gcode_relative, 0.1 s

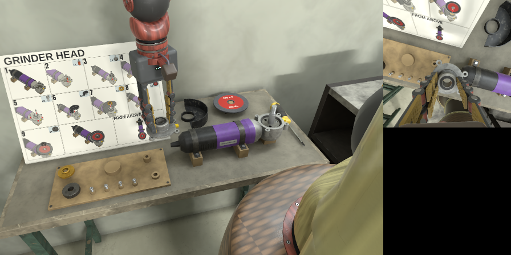R 471 138 952, 0 1 -100, 14 -99 -1, 40. Camera -31 256 1345, 71 -29 -64, -39 -92 -2

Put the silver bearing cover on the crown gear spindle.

G91 G1 X-3.3 Y-27.5 Z2.4 A0.0 B0.0 C0.0 S31.2
